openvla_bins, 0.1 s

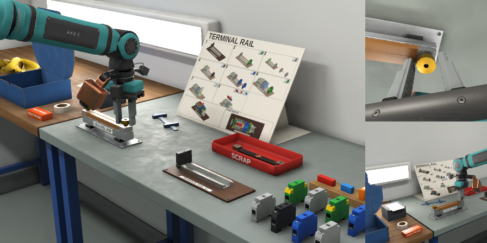R -166 -4 1772, 3 95 32, 88 13 -47, 36. Camera 635, -3 -95 -32

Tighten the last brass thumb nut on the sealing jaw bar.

128 128 129 127 104 120 84
